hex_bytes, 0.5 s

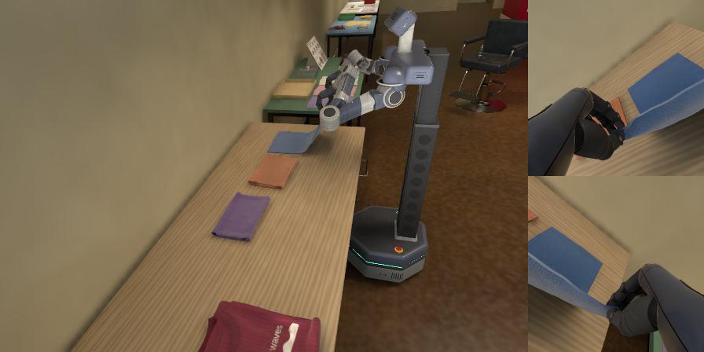R 349 694 1970, -6 100 2, -95 -7 30, 0, tips 14 41 123, 20 53 126, 4 52 125, -12 47 122, -28 49 109. L 269 694 1719, -6 100 2, 95 7 -30, 0, tips 15 -43 122, 21 -58 125, 4 -57 125, -12 -53 122, -28 -55 109. Base. Camera 1801, -5 54 84, 100 9 0

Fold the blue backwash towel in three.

80279D8D784A800800FFF80080080080080080080080080080080080080080080080485B8CF7AB7F8800FFF800800800800800800800800800800800800800800800800800800
